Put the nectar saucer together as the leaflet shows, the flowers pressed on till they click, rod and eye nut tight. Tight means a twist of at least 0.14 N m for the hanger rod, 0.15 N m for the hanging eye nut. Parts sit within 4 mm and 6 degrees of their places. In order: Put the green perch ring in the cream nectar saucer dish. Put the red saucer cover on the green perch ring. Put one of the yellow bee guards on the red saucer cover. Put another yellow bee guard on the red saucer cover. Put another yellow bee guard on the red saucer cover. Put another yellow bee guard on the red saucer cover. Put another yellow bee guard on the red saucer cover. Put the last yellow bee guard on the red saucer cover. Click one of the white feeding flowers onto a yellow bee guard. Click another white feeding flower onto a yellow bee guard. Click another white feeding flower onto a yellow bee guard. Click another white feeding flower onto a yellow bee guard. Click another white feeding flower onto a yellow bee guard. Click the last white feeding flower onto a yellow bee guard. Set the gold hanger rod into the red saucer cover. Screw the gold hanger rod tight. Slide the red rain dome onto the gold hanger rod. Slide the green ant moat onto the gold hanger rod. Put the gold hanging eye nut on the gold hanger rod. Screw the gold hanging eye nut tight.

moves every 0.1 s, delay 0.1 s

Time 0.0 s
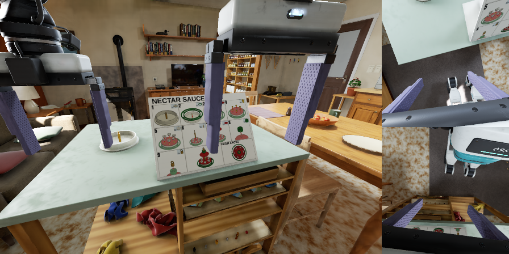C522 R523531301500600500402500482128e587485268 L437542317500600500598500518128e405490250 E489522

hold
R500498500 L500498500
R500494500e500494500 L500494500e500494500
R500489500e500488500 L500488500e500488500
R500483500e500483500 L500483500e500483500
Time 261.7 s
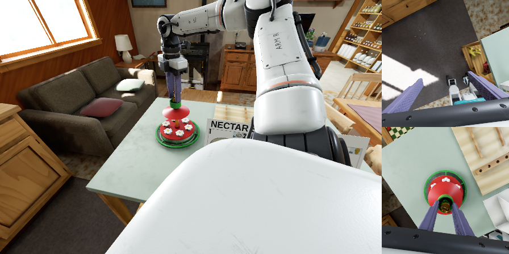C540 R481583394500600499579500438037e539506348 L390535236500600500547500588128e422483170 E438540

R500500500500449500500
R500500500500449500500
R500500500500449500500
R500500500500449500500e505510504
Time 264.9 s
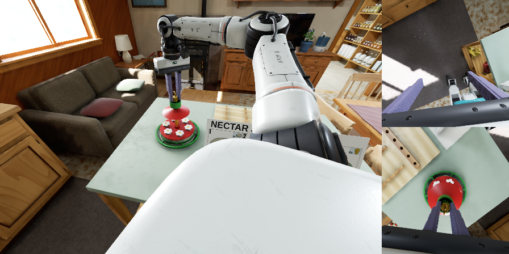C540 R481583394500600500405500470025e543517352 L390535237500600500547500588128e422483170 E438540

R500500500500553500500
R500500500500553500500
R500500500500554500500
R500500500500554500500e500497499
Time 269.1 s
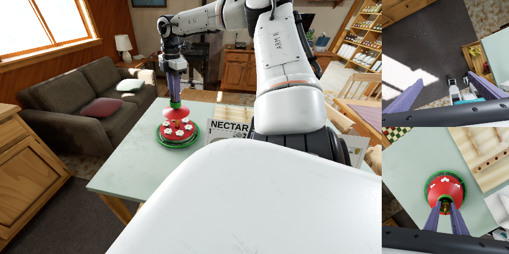C540 R481583394500600500553500415025e539504347 L390535236500600500547500588128e422483170 E438540

R500500500500516500500
R500500500500506500511
hold
hold
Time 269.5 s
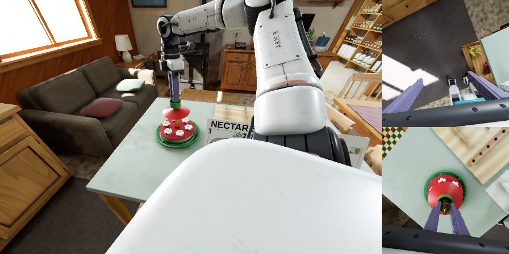C540 R481583394500600500541500409025e538504347 L390535237500600500547500588128e422483170 E438540

hold
R501500500500501500500
hold
hold
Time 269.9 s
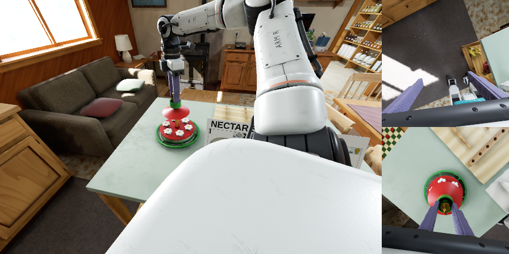C540 R481583394500600500540500408037e538504347 L390535237500600500547500588128e422483170 E438540

hold
R500493500
R500485500
R500473500
R502466498500500500524
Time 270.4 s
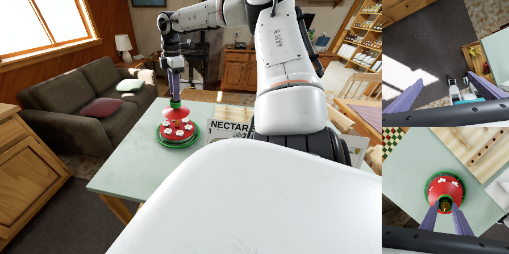C540 R481579394500600500540500408037e538501345 L390535236500600500547500588128e422483170 E438540

R510471489
R519482479
R527489471
R532492467e545504489
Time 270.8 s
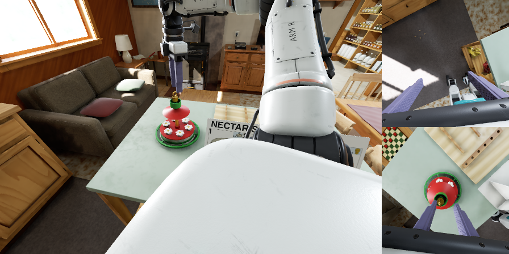C540 R487568388499600500540501408061e550498341 L390535236500600500547500588128e422483170 E438540

R532494466
R529495469
R522496476
R514498485
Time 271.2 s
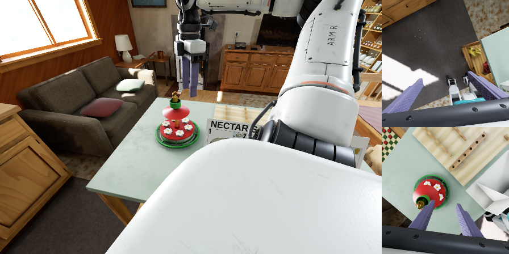C540 R499565374499600501540501408061e566501335 L390535237500600500547500588128e422483170 E438540

R507500493
hold
hold
hold
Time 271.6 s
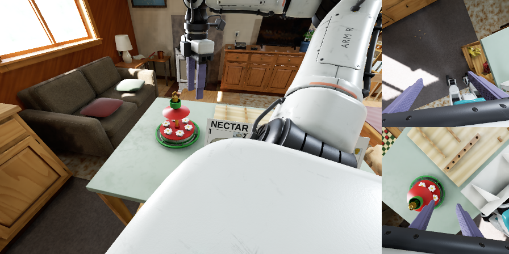C540 R502565371499600500540500408061e568501334 L390535237500600500547500588128e422483170 E438540

hold
hold
hold
hold
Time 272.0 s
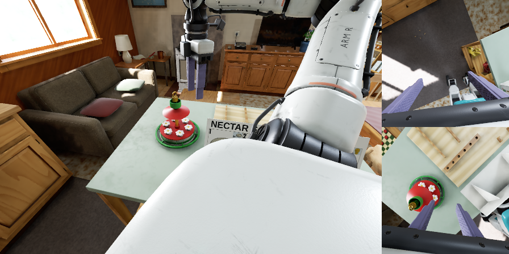C540 R502565371500600500540500408061e568501334 L390535237500600500547500588128e422483170 E438540

hold
hold
hold
hold
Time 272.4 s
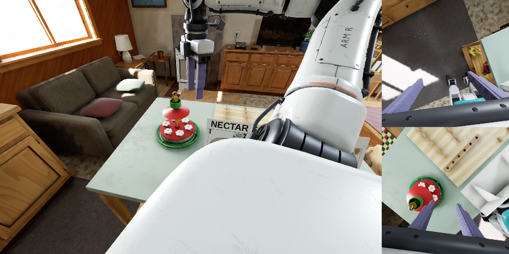C540 R502565371500600500540500408061e568501334 L390535236500600500547500588128e422483170 E438540

done
